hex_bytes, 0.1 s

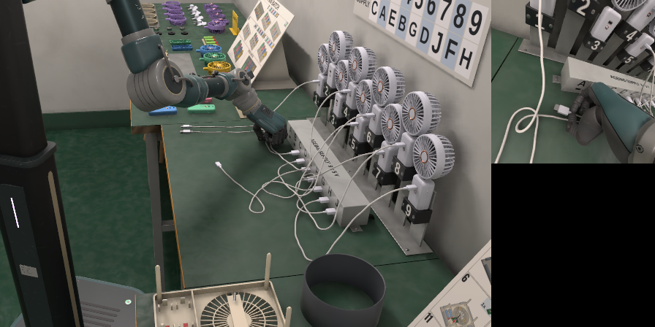R 104 674 1269, 5 98 17, 97 -1 -23, 0, tips 18 36 106, 19 51 108, 6 43 73, -10 40 65, -21 39 58. Base. Camera 1470, 2 51 86, 100 -4 0

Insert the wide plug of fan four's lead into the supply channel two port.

8077FA7C8800800800FFF8008008008057EE7F78008017F08008007F3800800800800800800
